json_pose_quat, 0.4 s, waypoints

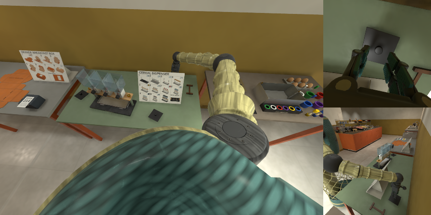R 799 -683 823, 1 1 -100, -73 -68 -1, 46. Base. Head -34 57. Camera 107 -40 1637, 45 -30 -84, -56 -83 0
{"arm": {"position": [0.799, -0.683, 0.823], "rotation": [0.005, -0.917, 0.398, -0.004], "gripper": 0.046}, "base": [0.000, 0.000, 0.000], "head": [-0.599, 0.999]}

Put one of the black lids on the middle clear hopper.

{"arm": {"position": [0.807, -0.690, 0.777], "rotation": [0.004, -0.917, 0.398, -0.005]}, "head": [-0.597, 0.999]}
